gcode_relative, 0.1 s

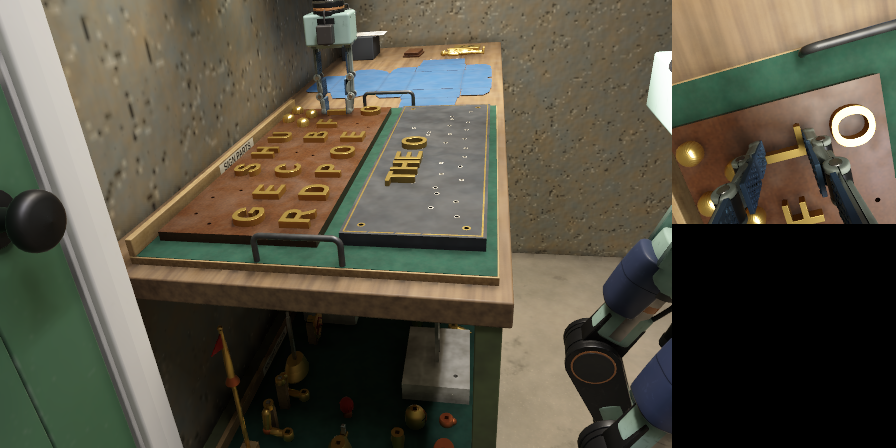R 637 -337 901, 1 0 -100, -100 0 -1, 41. Base. Camera 327 777 1202, 26 -85 -46, -96 -24 -9

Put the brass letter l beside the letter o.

G91 G1 X-3.0 Y2.7 Z9.9 A0.0 B0.0 C0.0 S28.3
